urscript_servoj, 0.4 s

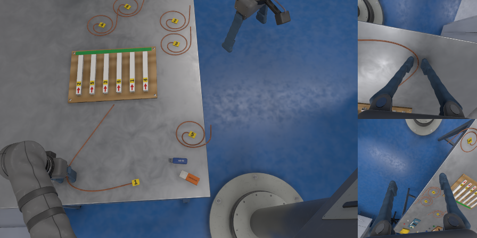R joints 87 39 -81 99 130 -121 101, 535 -180 200, 0 0 -100, 0 100 0, 124. L joints 63 48 -65 60 104 -102 2, 613 466 15, 0 0 -100, 63 78 0, 22. Camera 277 285 898, 26 -21 -94, -67 -74 -2
servoj([1.5173, 0.6860, -1.4070, 1.7346, 2.2724, -2.1085, 1.7667]) # right
rq_move(0) # right
servoj([1.0938, 0.8329, -1.1364, 1.0550, 1.8222, -1.7827, 0.0381]) # left
rq_move(210) # left

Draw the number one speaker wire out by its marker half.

servoj([1.5173, 0.6867, -1.4070, 1.7356, 2.2724, -2.1084, 1.7670]) # right
servoj([1.1180, 0.8510, -1.1367, 1.0895, 1.8512, -1.8262, 0.0742]) # left
rq_move(128) # left
